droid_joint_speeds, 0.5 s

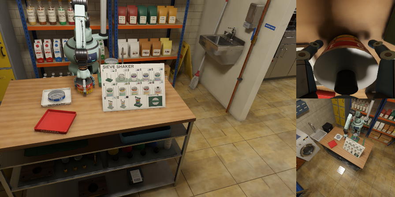R joints 20 48 95 3 34 -64, 491 -188 34, -1 0 -100, 75 66 -1, 124, tips 0 -70 147, 61 35 147, -61 35 146. Torso joints 309. Base. Camera 1791 -581 879, -66 49 -57, 55 83 8

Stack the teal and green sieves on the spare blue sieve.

[-0.01, -0.34, 0.04, -0.02, 0.29, 0.03, 0.13, 0.000, 0.000, 0.000, 0.000, 0.000, 0.000, 0.000, 0.000, 0.000, 0.000, 0.000, 0.000, 0.000]
